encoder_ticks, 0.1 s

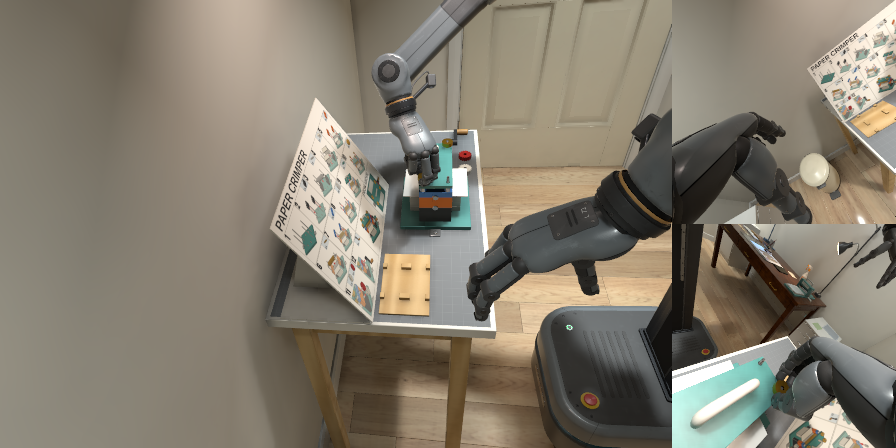R joints 88 35 -120 55 -12 63 67, 588 -43 946, -1 1 -100, -41 91 2, 16, tips 17 31 123, 25 64 124, 6 63 124, -14 42 56. L joints -26 88 38 105 -92 67 -172, 478 427 1159, 0 -1 -100, -100 -1 0, 96, tips 17 13 122, 29 -106 123, 6 -107 125, -18 -107 121. Torso joints 728. Base. Camera 604 778 1609, 17 -70 -69, -99 -10 -14
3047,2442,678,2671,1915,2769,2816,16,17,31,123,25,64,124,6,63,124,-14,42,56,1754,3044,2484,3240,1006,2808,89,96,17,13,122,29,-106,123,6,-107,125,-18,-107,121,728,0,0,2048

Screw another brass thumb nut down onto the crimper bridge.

3083,2548,662,2879,1925,2489,3035,2,18,43,120,24,57,123,6,57,122,-13,42,56,1755,3047,2480,3236,1008,2805,87,96,17,13,122,29,-106,123,6,-107,125,-18,-107,121,728,0,0,2048
